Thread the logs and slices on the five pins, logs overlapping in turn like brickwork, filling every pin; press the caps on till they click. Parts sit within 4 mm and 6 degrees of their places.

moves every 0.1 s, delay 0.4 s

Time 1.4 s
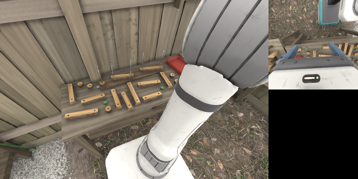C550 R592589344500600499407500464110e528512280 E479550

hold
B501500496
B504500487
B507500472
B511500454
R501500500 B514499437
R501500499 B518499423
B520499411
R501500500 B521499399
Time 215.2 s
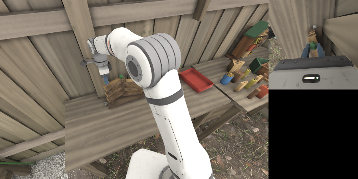C548 R456620372501600499463501593025e508533300 E516548

R500510500
R500510499
R500510499
R500508500
R500505499
hold
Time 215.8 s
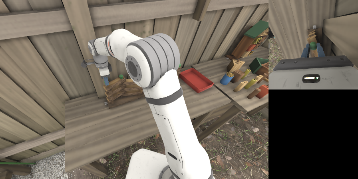C548 R456623372500600499463501593025e507534301 E516548

R500501499
hold
R500501499500500500510
R500501499500500500507
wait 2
R500498500
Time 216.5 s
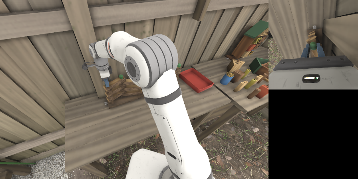C548 R456626372500600500463500593025e507535301 E516548

R500489500
R500480500
R500483500
hold
hold
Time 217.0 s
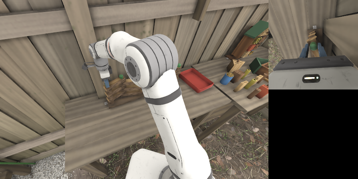C548 R456625372500600500463500593032e507534301 E516548

hold
R501500499500500500468
hold
R500500500
hold
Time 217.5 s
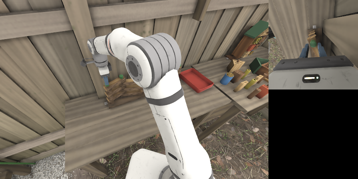C548 R456620372500600500463500593032e508533300 E516548

hold
hold
hold
hold
R500500500
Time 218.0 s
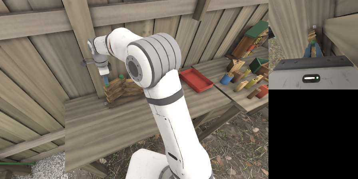C548 R456620372500600500463500593009e508533300 E516548

R500505500
R500511500
R500514500
R500518500
R500519500
hold
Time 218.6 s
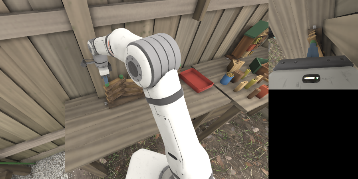C548 R456621372500600500463500593000e507533300 E516548

hold
R500508500498500499540
R501498499499500499540
R502493496499500499540
R504488490500500500540
R507481482500500500540
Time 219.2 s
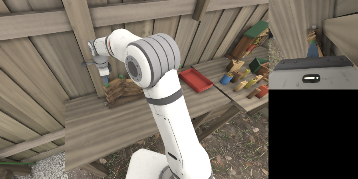C548 R455622373500600501463499593000e507534301 E516548

R510475474500500500540
R514473466500500500533
R516476460
R517484459
R516491462
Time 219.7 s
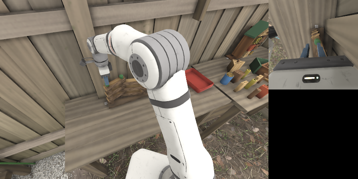C548 R458616367501600500463501593032e510530296 E516548

R512497472
R507499482
R503500492
hold
hold
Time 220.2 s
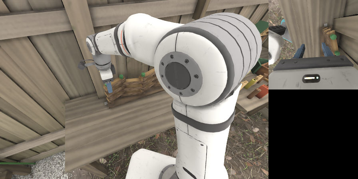C548 R466607347500600500463500593060e520520280 E516548

hold
R500500500
hold
hold
hold
